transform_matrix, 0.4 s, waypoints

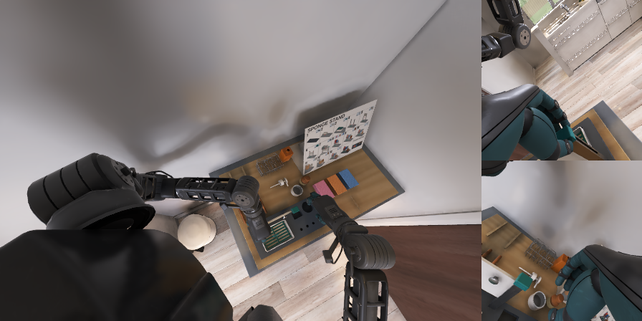R 449 -77 274, 17 -1 -99, 35 93 5, 35, tips 15 22 124, 24 71 125, 6 72 125, -10 40 66. L 241 5 218, 4 -6 -100, 26 96 -5, 15, tips 16 -32 124, 24 -62 125, 7 -62 125, -10 -43 56. Base. Camera 197 45 887, 25 30 -92, 77 -64 0
right matrix: -0.919 0.355 0.170 0.449 0.358 0.934 -0.014 -0.077 -0.164 0.048 -0.985 0.274; gripper: 0.035; thumb: 0.015 0.022 0.124; index: 0.024 0.071 0.125; middle: 0.006 0.072 0.125; ring: -0.010 0.040 0.066
left matrix: -0.965 0.261 0.040 0.241 0.258 0.964 -0.065 0.005 -0.055 -0.052 -0.997 0.218; gripper: 0.015; thumb: 0.016 -0.032 0.124; index: 0.024 -0.062 0.125; middle: 0.007 -0.062 0.125; ring: -0.010 -0.043 0.056
base: 0.000 0.000 0.000

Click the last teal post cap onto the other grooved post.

right matrix: -0.919 0.355 0.170 0.449 0.358 0.934 -0.014 -0.078 -0.164 0.048 -0.985 0.274; thumb: 0.015 0.021 0.124; middle: 0.006 0.073 0.125
left matrix: -0.964 0.261 0.039 0.240 0.259 0.964 -0.064 0.005 -0.055 -0.051 -0.997 0.205; gripper: 0.001; thumb: 0.020 -0.065 0.109; index: 0.021 -0.045 0.118; middle: 0.005 -0.047 0.118
